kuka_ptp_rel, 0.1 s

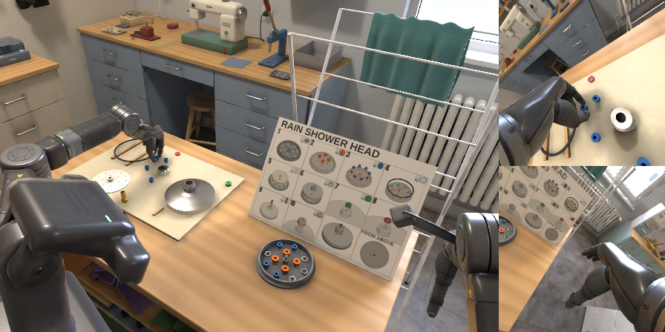R joints 109 49 -58 88 -101 97 -158, 557 -275 255, 0 0 -100, 97 24 0, 96, tips 15 -12 123, 21 106 124, 4 106 125, -13 107 122, -28 104 102. L joints 113 73 -106 62 85 -54 16, 558 643 26, 0 0 -100, -91 -42 0, 5, tips 15 -33 124, 16 -62 126, 7 -44 75, -10 -40 66, -21 -39 59. Torso joints 191. Base. Camera 61 -323 748, 57 58 -58, 73 -68 3

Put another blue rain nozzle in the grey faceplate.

L: GRIP(1.6)
